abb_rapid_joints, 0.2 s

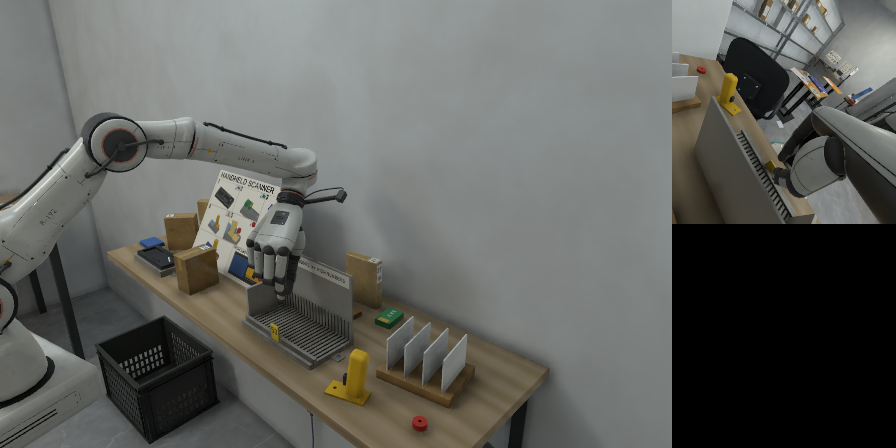R joints 22 42 69 -70 131 97, 530 -301 124, -9 1 -100, -96 -25 9, 3, tips 21 49 176, 22 84 178, 9 62 105, -14 57 94, -30 55 84. Torso joints 524. Base. Camera -225 -934 643, 79 51 -35, 54 -84 -3
MoveAbsJ [22.0,42.3,69.2,-70.3,130.6,97.0], vmax, fine, tool0;
g_MoveTo 2.7;
Set_thumb [21.0,48.7,176.3];
Set_index [22.2,83.8,178.1];
Set_middle [8.7,61.7,105.3];
Set_ring [-13.6,56.9,93.9];
Set_little [-30.2,55.2,84.4];
Set_torso [523.7];
Set_base [0.0,0.0,0.0];

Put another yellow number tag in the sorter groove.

MoveAbsJ [20.1,41.3,69.2,-74.0,129.4,90.6], vmax, fine, tool0;
g_MoveTo 3.1;
Set_thumb [21.0,48.6,176.3];
Set_index [22.2,83.6,178.1];
Set_middle [8.3,61.8,105.0];
Set_ring [-13.7,57.0,93.5];
Set_little [-29.9,55.1,84.3];
